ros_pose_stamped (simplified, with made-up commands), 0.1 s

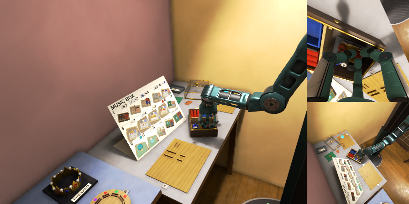R 276 -357 41, 1 0 -100, 44 90 0, 10, tips 0 -13 151, 13 7 151, -11 7 150. Base. Camera 727 496 734, -17 -86 -48, -96 25 -10
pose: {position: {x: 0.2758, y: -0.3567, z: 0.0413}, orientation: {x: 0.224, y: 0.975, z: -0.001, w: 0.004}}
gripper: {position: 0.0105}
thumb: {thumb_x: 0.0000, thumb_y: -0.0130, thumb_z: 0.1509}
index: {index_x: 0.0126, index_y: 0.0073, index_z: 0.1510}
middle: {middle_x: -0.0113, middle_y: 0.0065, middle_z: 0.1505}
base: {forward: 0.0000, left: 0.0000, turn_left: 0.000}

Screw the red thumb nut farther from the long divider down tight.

pose: {position: {x: 0.2764, y: -0.3556, z: 0.0394}, orientation: {x: 0.461, y: 0.887, z: 0.000, w: -0.001}}
gripper: {position: 0.0000}
thumb: {thumb_x: 0.0000, thumb_y: -0.0031, thumb_z: 0.1458}
index: {index_x: -0.0016, index_y: -0.0005, index_z: 0.1429}
middle: {middle_x: 0.0014, middle_y: -0.0008, middle_z: 0.1428}
base: {forward: -0.0002, left: 0.0000, turn_left: 0.000}
